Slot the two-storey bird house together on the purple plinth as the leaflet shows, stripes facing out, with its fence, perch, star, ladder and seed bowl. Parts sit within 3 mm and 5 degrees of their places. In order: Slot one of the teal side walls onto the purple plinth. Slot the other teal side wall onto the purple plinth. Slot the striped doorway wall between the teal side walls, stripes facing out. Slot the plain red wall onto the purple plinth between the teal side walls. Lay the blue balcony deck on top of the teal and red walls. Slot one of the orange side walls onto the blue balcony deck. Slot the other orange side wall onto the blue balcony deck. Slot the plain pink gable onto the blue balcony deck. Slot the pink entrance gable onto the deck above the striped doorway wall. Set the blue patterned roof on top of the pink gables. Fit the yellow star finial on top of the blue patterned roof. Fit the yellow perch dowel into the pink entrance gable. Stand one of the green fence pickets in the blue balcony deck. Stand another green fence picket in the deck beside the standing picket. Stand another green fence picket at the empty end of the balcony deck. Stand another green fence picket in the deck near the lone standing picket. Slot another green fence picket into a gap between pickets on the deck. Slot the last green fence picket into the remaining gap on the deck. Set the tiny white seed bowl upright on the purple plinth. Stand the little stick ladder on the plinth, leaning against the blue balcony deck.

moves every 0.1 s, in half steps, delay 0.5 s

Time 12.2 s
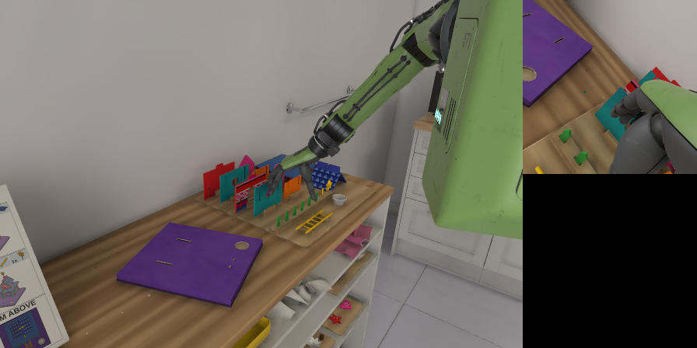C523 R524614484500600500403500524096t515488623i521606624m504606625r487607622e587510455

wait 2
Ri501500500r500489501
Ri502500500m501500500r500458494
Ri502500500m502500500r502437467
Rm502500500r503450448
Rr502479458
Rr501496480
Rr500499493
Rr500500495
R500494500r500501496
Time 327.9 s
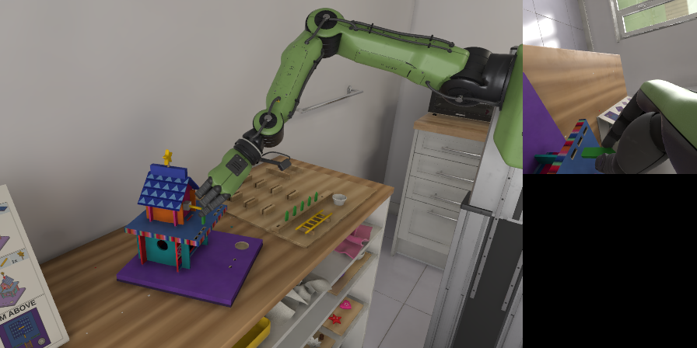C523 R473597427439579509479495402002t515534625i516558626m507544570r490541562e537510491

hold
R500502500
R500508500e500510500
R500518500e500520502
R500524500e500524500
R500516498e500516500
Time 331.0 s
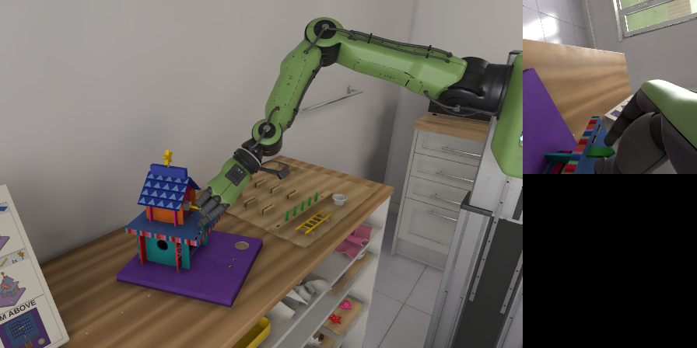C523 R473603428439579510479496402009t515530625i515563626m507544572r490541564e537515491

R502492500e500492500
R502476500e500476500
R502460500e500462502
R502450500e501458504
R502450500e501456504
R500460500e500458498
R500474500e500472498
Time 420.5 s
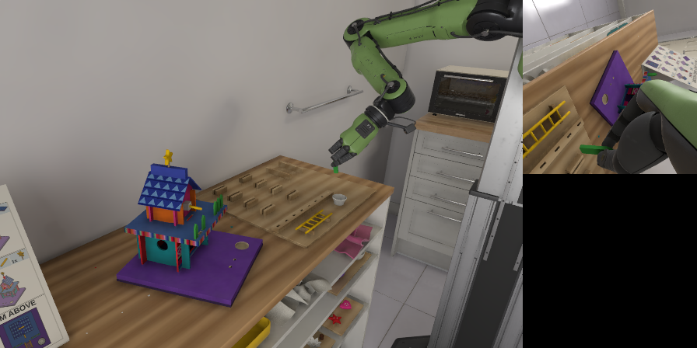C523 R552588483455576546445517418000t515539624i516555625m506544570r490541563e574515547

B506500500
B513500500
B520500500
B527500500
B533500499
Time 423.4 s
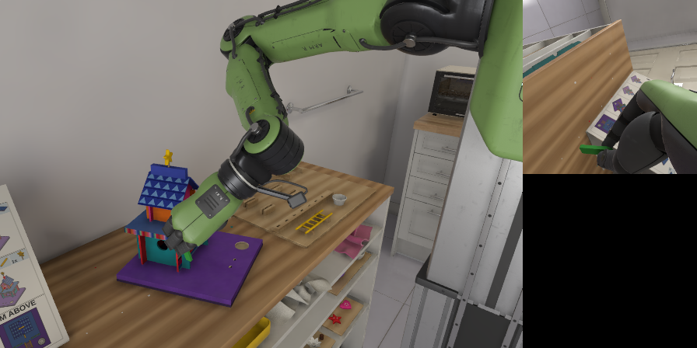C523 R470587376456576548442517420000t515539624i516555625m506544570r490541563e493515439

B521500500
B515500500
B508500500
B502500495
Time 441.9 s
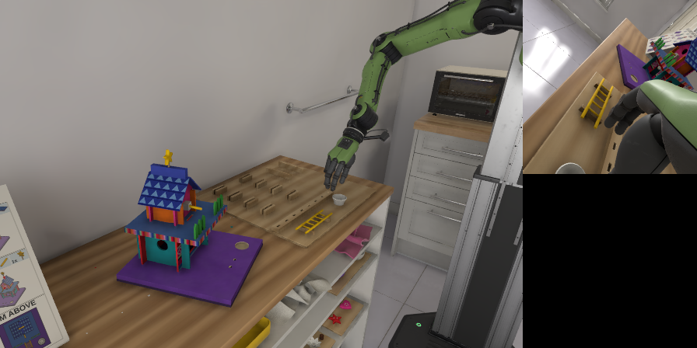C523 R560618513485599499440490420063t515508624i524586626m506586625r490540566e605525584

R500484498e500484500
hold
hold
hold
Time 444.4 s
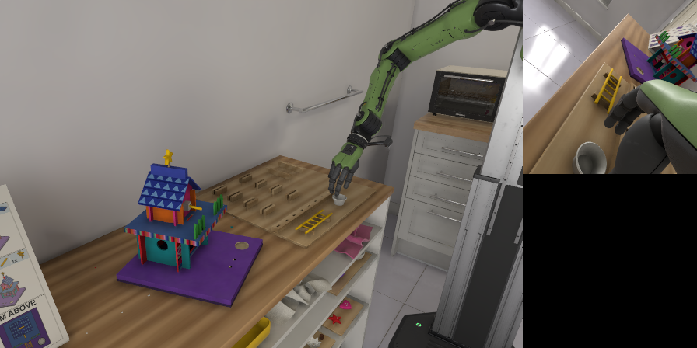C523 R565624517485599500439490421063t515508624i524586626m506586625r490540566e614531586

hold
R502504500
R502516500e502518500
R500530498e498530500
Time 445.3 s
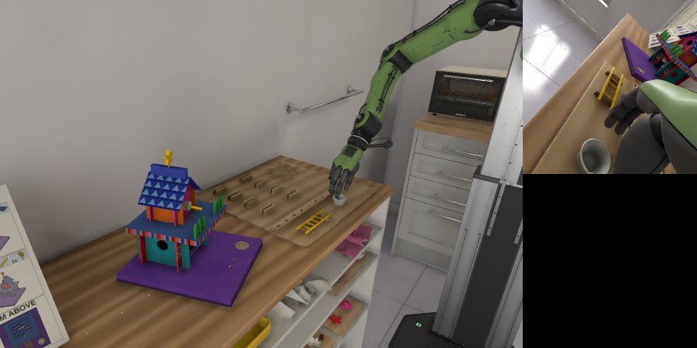C523 R566626517485599499439490421063t515508624i524586626m506586625r490540566e616534586

hold
hold
Rt500505500i500495500m500495500
hold
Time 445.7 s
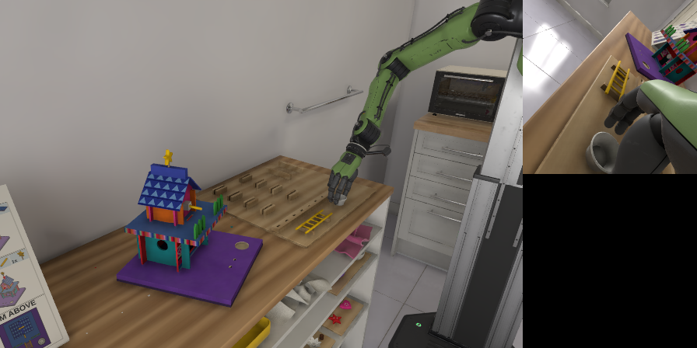C523 R565631517485599499439490421063t515508624i524586626m506586625r490540566e615539586

Rt500505500i500495500m500495500
Rt500504500i500495500m500495500
Rt500504500i500495500m500495500
Rt500504500i500495500m500495500
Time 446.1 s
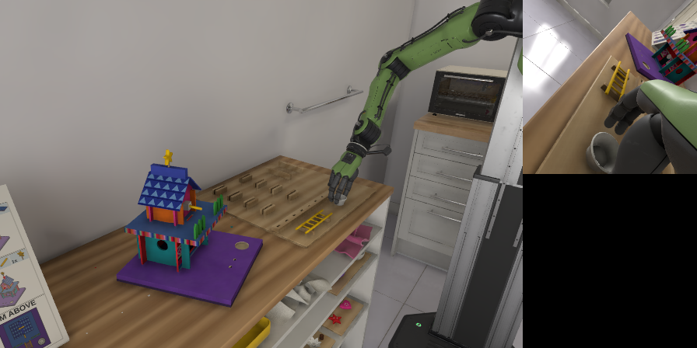C523 R566631517485599499439490421063t515508624i524586626m506586625r490540566e615538586

Rt500504500i500495500m500495500
Rt500504500i500495500m500495500
Rt500504500i500494500m500495500
Rt500501500i500499500m500499500
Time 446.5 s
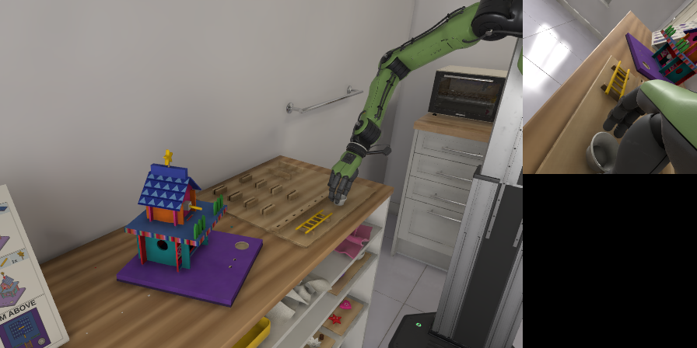C523 R566631517485599499439490421051t515514624i524579626m506580625r490540566e615538586

Rt500505499i500499499m500499499r500500498
Rr500500497
Rt500506499i500497499m500497499
Ri500496500r500500497
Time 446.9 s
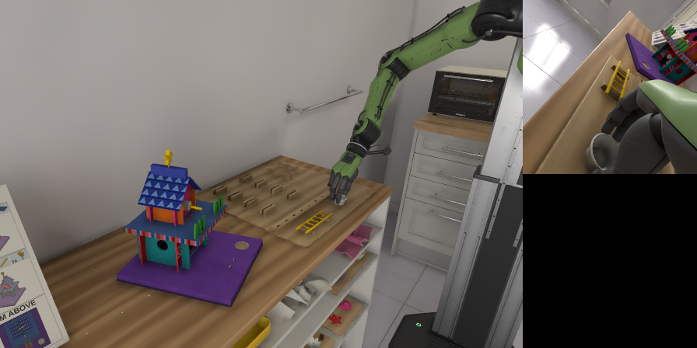C523 R566631517485599499439490421041t515518624i524574626m506574626r490540566e615538586

hold
hold
Rt501505500r500501498
hold
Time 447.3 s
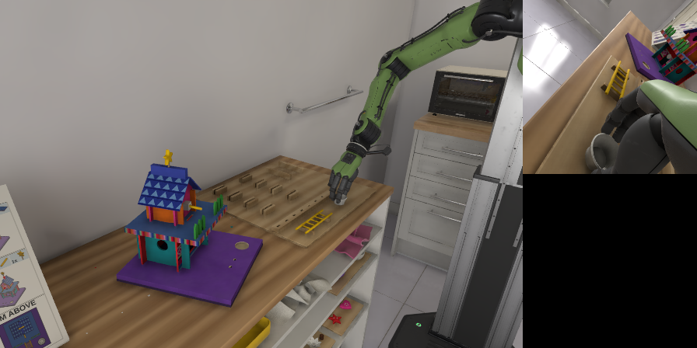C523 R566631517485599499439490421040t515518624i524573625m506573625r490540565e615538586

hold
hold
R500500498
hold
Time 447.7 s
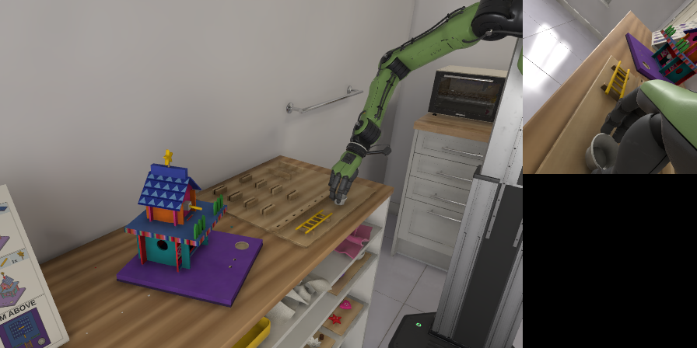C523 R566631517485599499439490421039t515519624i524572626m506573625r490540562e615538586

hold
R500500500500500500500
R500492500e502494500
R500478500e502480500
R500470500e502470500
R502474500e502476500
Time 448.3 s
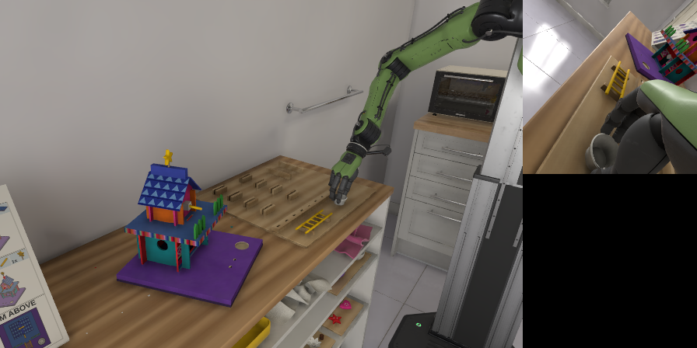C523 R565631517485599499439490421039t515518625i524572626m506573625r490541560e615539586

Re502488500
hold
hold
hold
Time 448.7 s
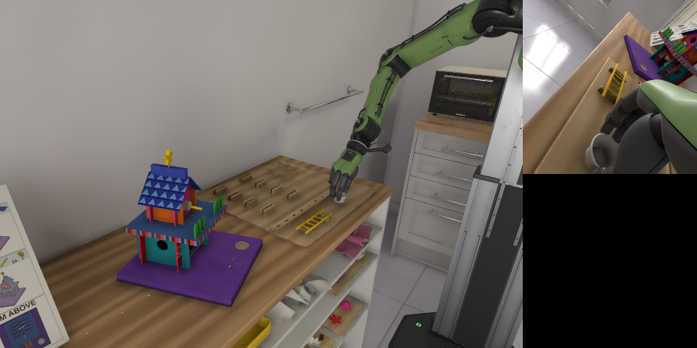C523 R565628517485599499439490421039t515518625i524572626m506573625r490541560e615536586

hold
R492462485502494500500
R486432470504488499500
R489450475
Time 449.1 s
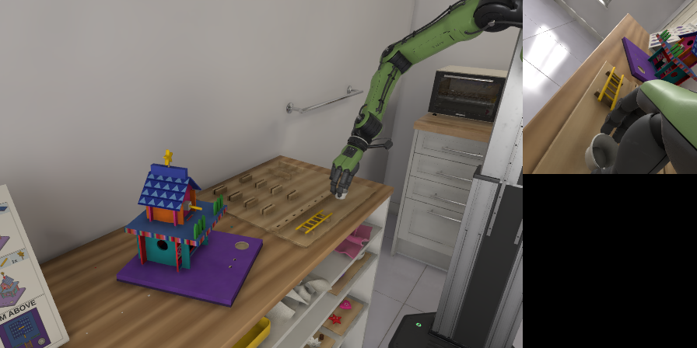C523 R566626517485599499439490421039t515518625i524572626m506573625r490541560e615533586

R497484490
hold
hold
hold
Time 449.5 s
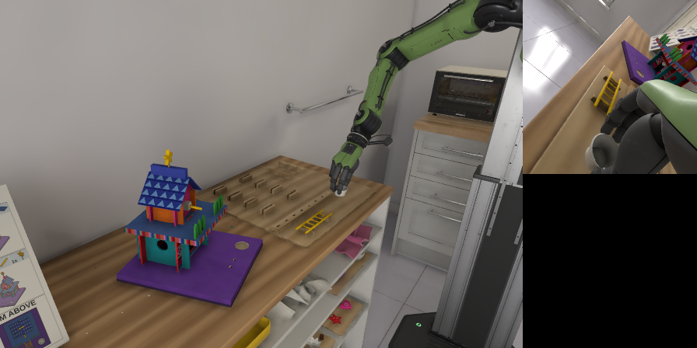C523 R564620515484599500442491419039t515518625i524572626m506573625r490541560e612530586

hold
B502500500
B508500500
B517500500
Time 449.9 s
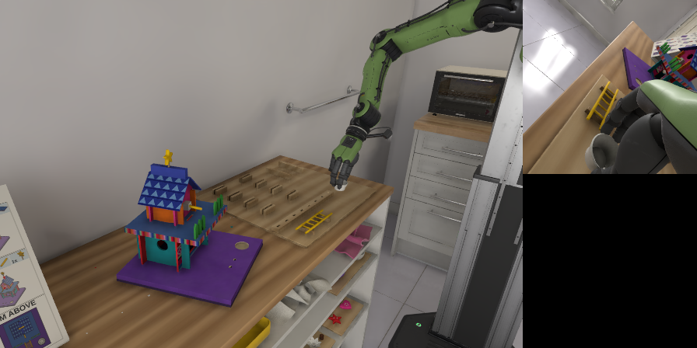C523 R564616513485599500443492418039t515518625i524572626m506573625r490541560e606523585

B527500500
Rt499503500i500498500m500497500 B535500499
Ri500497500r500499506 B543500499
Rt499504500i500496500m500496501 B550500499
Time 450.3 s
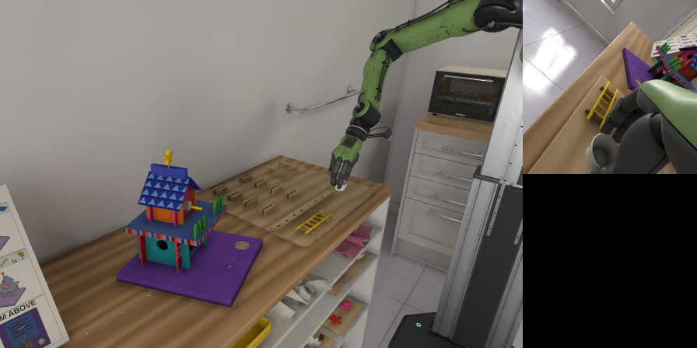C523 R563616512485599500443492418039t515518625i524572626m506573625r490541560e605523585

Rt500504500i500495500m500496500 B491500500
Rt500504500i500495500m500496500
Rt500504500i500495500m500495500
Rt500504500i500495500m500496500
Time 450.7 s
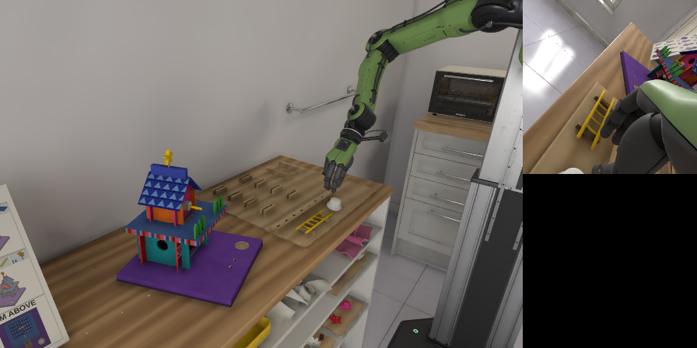C523 R556616502485599500443491418030t515524624i524568625m506569625r490541560e599523576

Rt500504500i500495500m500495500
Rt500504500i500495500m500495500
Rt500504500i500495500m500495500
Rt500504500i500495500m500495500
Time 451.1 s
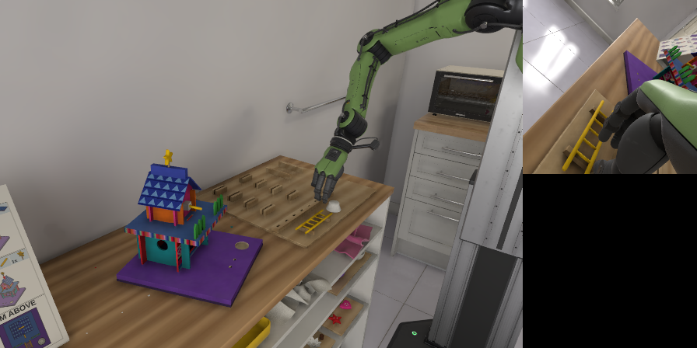C523 R550620493487599503444495417020t515529624i524563625m506564625r490540566e598524573

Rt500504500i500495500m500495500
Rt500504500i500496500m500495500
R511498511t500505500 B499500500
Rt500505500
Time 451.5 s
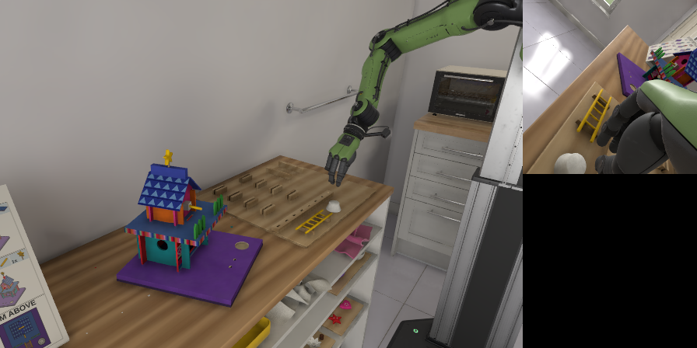C523 R560613509484599498443489419009t515534624i524557625m506558625r490540566e599523575

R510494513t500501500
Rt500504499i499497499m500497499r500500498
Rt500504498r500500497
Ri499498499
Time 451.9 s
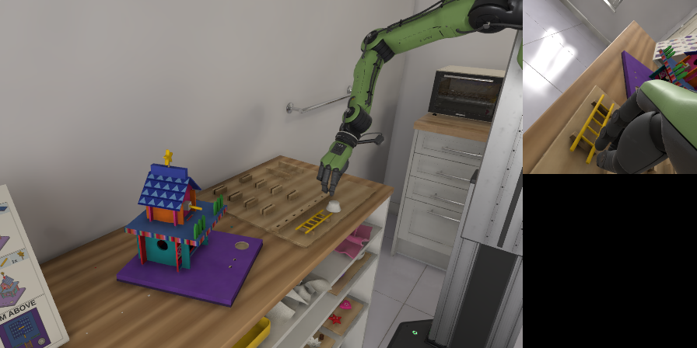C523 R554617499486599501443493418000t515538624i524551626m506552625r490540566e597523574

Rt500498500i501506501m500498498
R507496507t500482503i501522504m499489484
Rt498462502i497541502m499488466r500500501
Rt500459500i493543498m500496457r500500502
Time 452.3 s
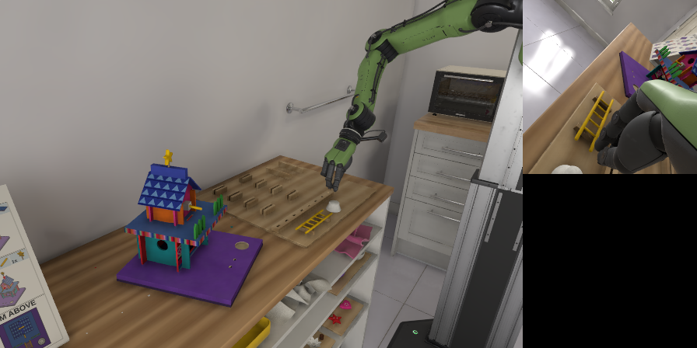C523 R556616503485599500443492418000t515541625i524550626m506550625r490540565e598523575

Rt501467497i494530496m501505468r500500503
Rt501481496i494517495
Rt500490497
hold
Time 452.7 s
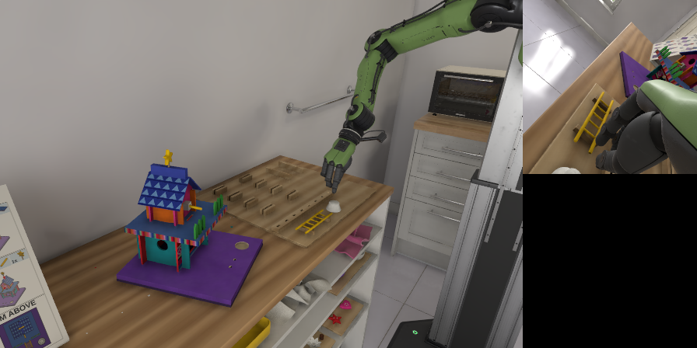C523 R556616503485599500443491418008t515531626i525565629m505542614r490540563e598523574

Rt500504501i499498501
R505502493496502497500t500515501i499490500
R511502489489506491500t500516501i499489500
R518502485480510485500t500512500i500490499
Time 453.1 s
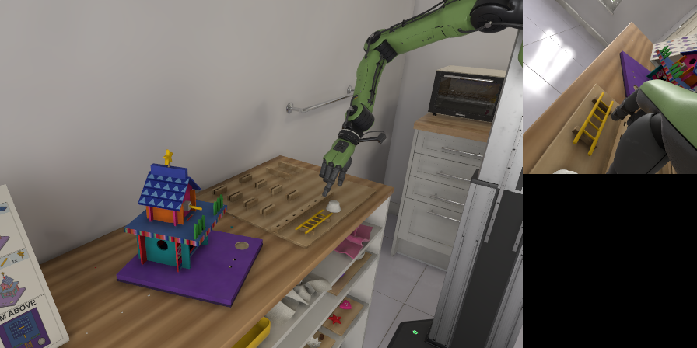C523 R556616502485599500443492418067t515491624i517603625m506543575r490540566e598523574

R522502483475512481500t500512500i500489500
R524502481473514479500t500505500i500497500m500500499r500500499
R523502479473514477500i500498500r501500500
R523500479473512477500t500501500i500499500r501500500
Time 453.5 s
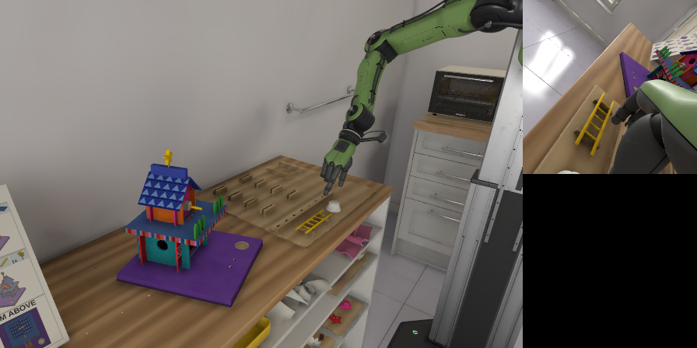C523 R557616502487599498442491419055t515499625i515594626m506543575r490540566e598523574

R524498481473512477500t500504500i500495500m500500498r500500498
R524496483473512477500t500503500m500500501r499500500
R524494481473512477500t500504500i500496500m501500500r499500499
R524492483474510475500t499500500i500499500m500500501r500500501
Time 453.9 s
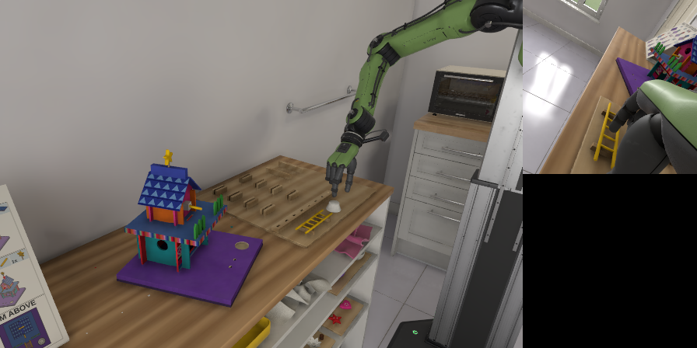C523 R562617497500598481433486427039t515510624i515585625m506544574r490540566e601526575

R522490483474510475500
R522490485474510475500t500499500
R522490485474510475500
R522488485474510475500
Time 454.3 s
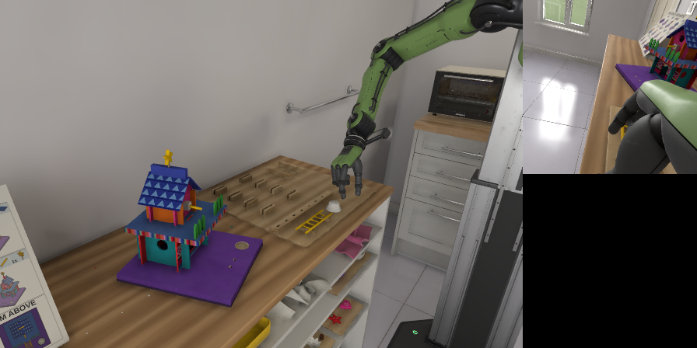C523 R567616492514591461424484437034t515513624i515581625m506543574r490540565e605529576

R522486487474508475500
R522484487474508475500
R521484489476508475500
R517488492481506478500
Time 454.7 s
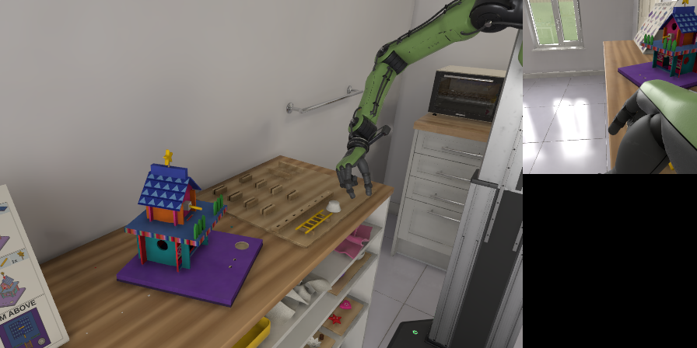C523 R573613488526578443417488446034t515513624i515580625m506543574r490540566e609532576

R512490496486504486500
R506494497493502493500
R502498500497500496500
hold
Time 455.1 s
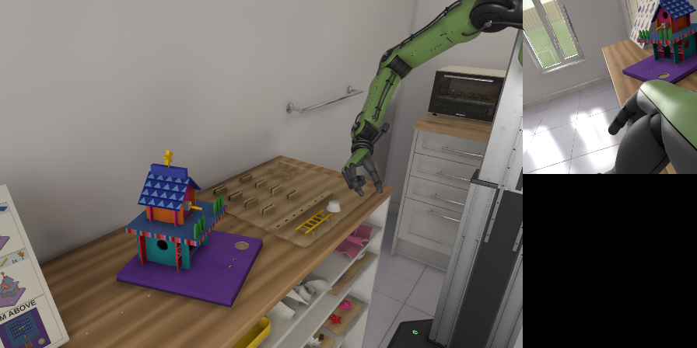C523 R578610485535560428412495453034t515513624i515580625m506543574r490540566e613536576

R500500500500500500500
hold
B504500500
B512500500
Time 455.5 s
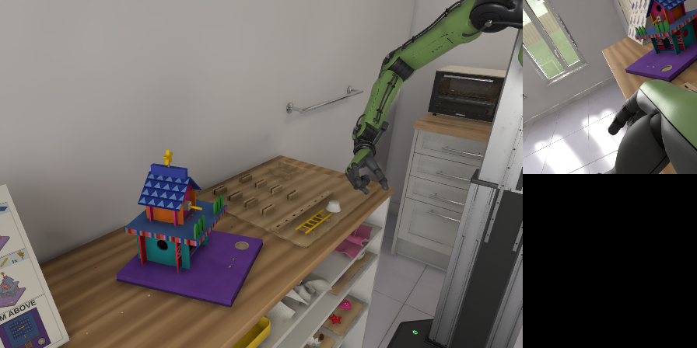C523 R580608484538550422410500456034t515513624i515580625m506543574r490540566e615538576

B523500499
B533500499
B541500500
B549500500
B556500500
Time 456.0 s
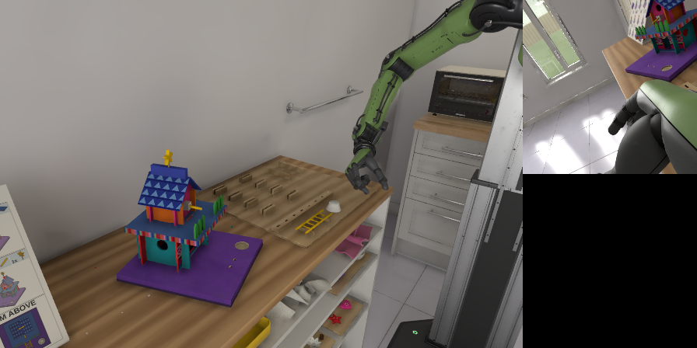C523 R580607483538550422410500456034t515513624i515580625m506543574r490540566e615538576

B561500500
B565500500
B568500499
B569500499
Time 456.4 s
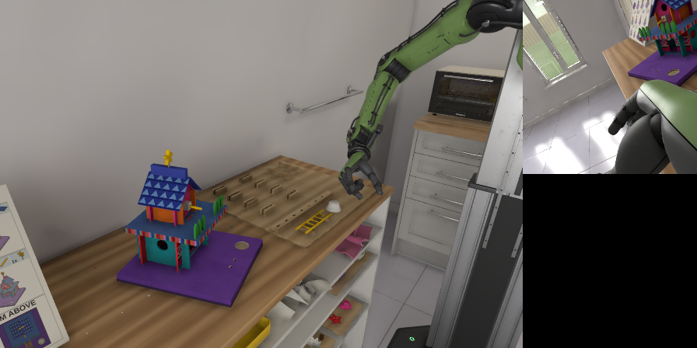C523 R572607473538550422410500456034t515513624i515580625m506543574r490540566e607538565

B568500500
B565500500
B561500500
B556500499
